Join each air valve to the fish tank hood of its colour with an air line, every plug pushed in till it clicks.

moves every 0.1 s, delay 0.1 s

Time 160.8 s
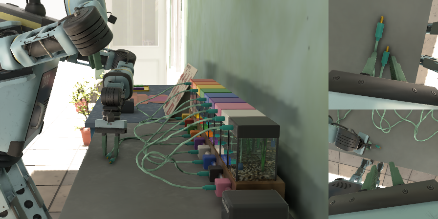C511 R445528599518598510550500414030e453497522 L450611632497598483401500515032e456532715

L489500501
L492505502
L497508501
hold
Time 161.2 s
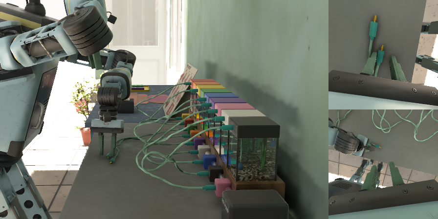C511 R445528599518598510550500414030e453497522 L447612632497598483401500515032e456533715

hold
hold
L502500500500500500468
L505500499
hold
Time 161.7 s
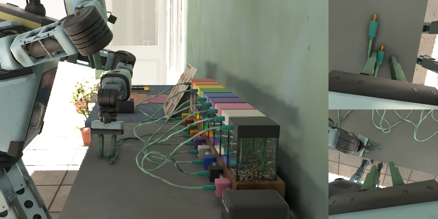C511 R445528599518598510550500414030e453497522 L447613632497598483401500515021e456533715

hold
hold
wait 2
L500490494
L501477488e506485490
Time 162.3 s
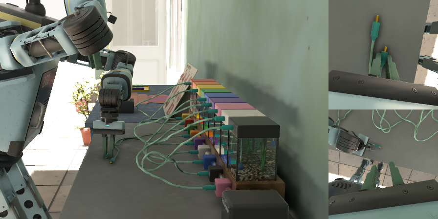C511 R445528599518598510550500414030e453497522 L448612632497598483401500515012e456533714

L502467485500499500500
L503461486500497500500
L506454495500493500500
L509450507499489500500
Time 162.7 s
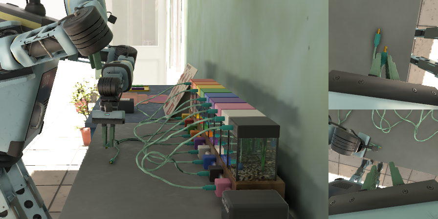C511 R445528599518598510550500414030e453497522 L449596626498598483401500511012e458523711

L512453523499484500500e494471529
L514458537499480501500e487472540
L515464546499478501500e480477548
L515470551499478500500e474482551
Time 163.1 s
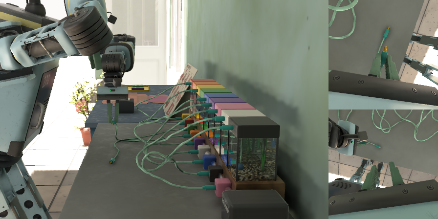C511 R445528599518598510550500414030e453496522 L455576638502598481401500485012e453511728

L515476554499478500500e470487549
L517479555500477500500
L520481555500477499500
L522482555499477499500
